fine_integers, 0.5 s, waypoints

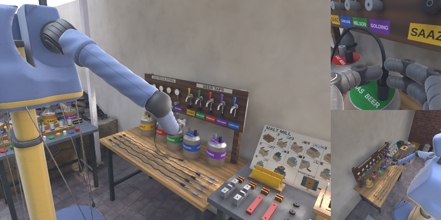R 865 -233 253, 74 65 -19, 66 -75 -2, 4, tips 0 -17 161, 15 6 162, -15 12 162. Base. Camera -210 -1355 845, 61 73 -31, 77 -63 2
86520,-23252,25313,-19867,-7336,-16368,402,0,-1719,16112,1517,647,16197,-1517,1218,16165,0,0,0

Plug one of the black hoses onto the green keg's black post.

86369,-23671,25242,-19922,-7401,-16384,0,0,-1331,15635,1517,1137,15796,-1517,1295,15767,-3,2,3
